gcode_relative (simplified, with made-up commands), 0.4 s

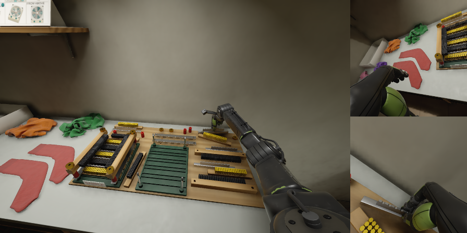R 581 -611 48, 0 1 -100, 79 -61 -1, 0, tips 14 38 124, 23 50 125, 6 53 125, -10 40 62, -21 39 56. L 473 289 263, 0 0 -100, -100 0 0, 96, tips 15 12 123, 21 -106 124, 4 -106 125, -13 -107 122, -28 -104 102. Base. Camera 101 -46 590, 73 -42 -54, -50 -87 0

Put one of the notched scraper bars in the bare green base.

T1 G91 G1 X-4.5 Y54.4 Z54.7 A-1.6 B-1.1 C0.3 S0.0
T1 M100 (thumb) 0.4 -0.8 1.1
T1 M100 (ring) 0.0 0.0 -1.5
T1 M100 (little) -0.4 -0.8 -1.0
T2 G91 G1 X-0.2 Y-0.3 Z0.2
